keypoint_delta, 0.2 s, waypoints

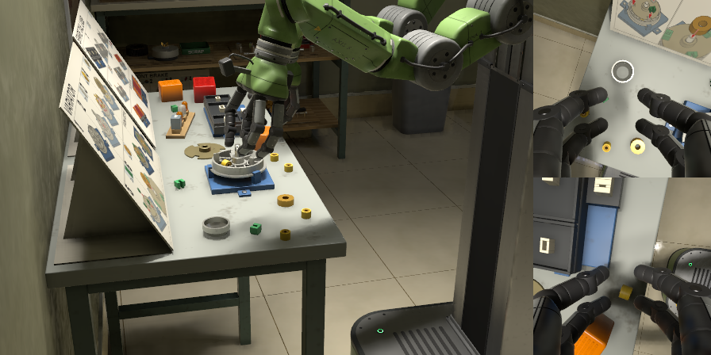R 1 559 1617, -22 96 15, 92 15 36, 24, tips 18 -20 147, 18 20 147, -18 20 147, -18 -21 146. L -41 454 1166, -30 94 -17, -49 0 87, 30, tips 18 23 147, 18 -23 147, -18 -23 147, -18 23 147. Base. Camera 605, 0 40 91, 100 1 0

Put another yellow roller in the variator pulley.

R482507498534509518549499496r500500500 L500500500498500504502500496t500500499i500500500m500500500r500500500 B500500500
